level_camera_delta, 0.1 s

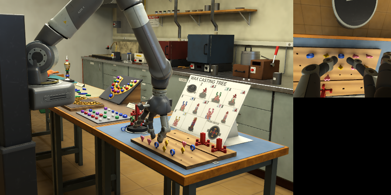R 45 424 1383, -4 100 7, -55 -8 83, 26, tips 0 -26 176, 30 121 160, 0 24 178, -30 124 157. Base. Camera 480, 0 19 98, 100 -1 0

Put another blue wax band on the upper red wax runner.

R501509500500500499499t500501500i500504496m500500500r500499501
